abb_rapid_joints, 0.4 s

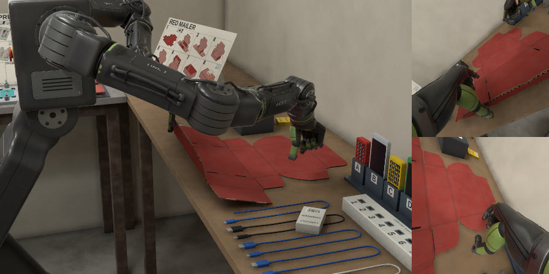R joints 64 32 -72 68 78 -53 -13, 599 -145 865, -8 -3 -100, 71 70 -8, 26, tips 16 18 106, 16 75 107, 6 44 74, -10 40 66, -21 39 60. L joints 80 41 -116 136 16 -86 109, 382 117 895, 14 -1 -99, -99 1 -14, 65, tips 15 7 124, 15 -101 125, 6 -44 74, -10 -40 66, -21 -39 60. Torso joints 457. Base. Camera -49 -1480 1471, 27 90 -35, 96 -29 -1
T_ROB_R: MoveAbsJ [64.4,31.8,-72.4,68.1,77.8,-53.4,-13.0], vmax, fine, tool0;
T_ROB_R: g_MoveTo 26.1;
T_ROB_R: Set_thumb [15.8,18.5,106.0];
T_ROB_R: Set_index [16.2,75.3,107.3];
T_ROB_R: Set_middle [6.3,43.9,74.2];
T_ROB_R: Set_ring [-9.7,40.0,66.0];
T_ROB_R: Set_little [-21.0,39.3,59.9];
T_ROB_L: MoveAbsJ [79.7,40.6,-115.5,136.3,16.0,-86.4,108.8], vmax, fine, tool0;
T_ROB_L: g_MoveTo 64.6;
T_ROB_L: Set_thumb [14.6,7.4,124.5];
T_ROB_L: Set_index [14.9,-100.8,125.3];
T_ROB_L: Set_middle [6.0,-43.6,74.0];
T_ROB_L: Set_ring [-10.0,-40.0,66.0];
T_ROB_L: Set_little [-21.5,-38.9,59.7];
Set_torso [457.1];
Set_base [0.0,0.0,0.0];

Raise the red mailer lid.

T_ROB_R: MoveAbsJ [67.8,27.0,-76.0,64.7,66.5,-53.9,10.9], vmax, fine, tool0;
T_ROB_R: g_MoveTo 26.2;
T_ROB_R: Set_thumb [15.8,18.3,106.0];
T_ROB_R: Set_index [15.8,75.4,107.3];
T_ROB_R: Set_middle [6.3,43.9,74.3];
T_ROB_R: Set_ring [-9.8,40.0,65.5];
T_ROB_R: Set_little [-20.8,39.3,60.0];
T_ROB_L: MoveAbsJ [81.5,52.1,-117.7,134.4,16.6,-74.3,102.1], vmax, fine, tool0;
T_ROB_L: g_MoveTo 64.3;
T_ROB_L: Set_thumb [14.5,7.3,124.5];
T_ROB_L: Set_index [15.4,-101.4,124.6];
T_ROB_L: Set_middle [5.7,-43.6,73.5];
T_ROB_L: Set_ring [-10.0,-40.1,66.5];
T_ROB_L: Set_little [-21.6,-38.9,59.4];
